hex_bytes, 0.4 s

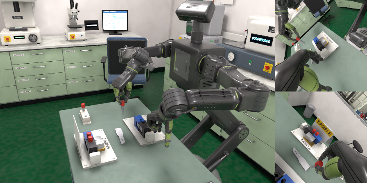R -60 455 937, -1 100 -1, -80 -1 -60, 5, tips 15 34 124, 16 62 125, 7 45 63, -10 43 56, -22 42 51. L 97 483 706, 0 100 1, 29 1 -96, 77, tips 15 -1 124, 24 -92 126, 6 -93 125, -10 -40 66, -22 -39 59. Base. Camera 611, 1 40 92, 100 -2 0

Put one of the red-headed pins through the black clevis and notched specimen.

B565F586E800800800FFF8008008008008008008008008008008008008008008007EE87B80380080D800336800800800800800800800800800800800800800800800800800800
